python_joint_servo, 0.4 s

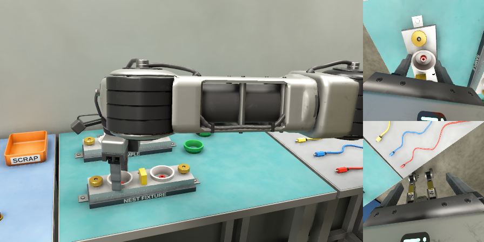R joints 117 34 -91 104 -65 98 -109, 387 -113 279, 0 0 -100, 0 -100 0, 110. L joints 79 111 -97 95 92 -73 -106, 223 602 47, 1 1 -100, 100 0 1, 58. Torso joints 429. Base. Camera -422 438 491, 91 4 -41, 6 -100 4
right.servo_j([2.041, 0.598, -1.592, 1.813, -1.133, 1.710, -1.898])
right.gripper.move(0.110)
left.servo_j([1.385, 1.936, -1.688, 1.663, 1.609, -1.269, -1.852])
left.gripper.move(0.058)
torso.move(0.429)
base.move(0.000, 0.000, 0.000)

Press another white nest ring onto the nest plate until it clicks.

right.servo_j([2.044, 0.591, -1.591, 1.805, -1.130, 1.714, -1.899])
left.servo_j([1.380, 1.933, -1.698, 1.661, 1.615, -1.260, -1.859])
left.gripper.move(0.040)
torso.move(0.427)
